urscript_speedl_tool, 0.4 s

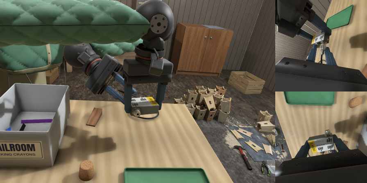R 43 264 452, 1 100 -4, -94 0 -33, 75. L 1 265 503, 79 36 -50, -51 84 -19, 28. Camera 372, 5 44 89, 99 -10 0

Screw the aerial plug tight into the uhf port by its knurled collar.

speedl(in_tool([0.002, 0.000, 0.001, 0.00, 0.00, 0.00]), a=5) # right
rq_move(111) # right
speedl(in_tool([0.002, 0.003, 0.002, -1.18, 0.01, -1.25]), a=5) # left
rq_move(180) # left
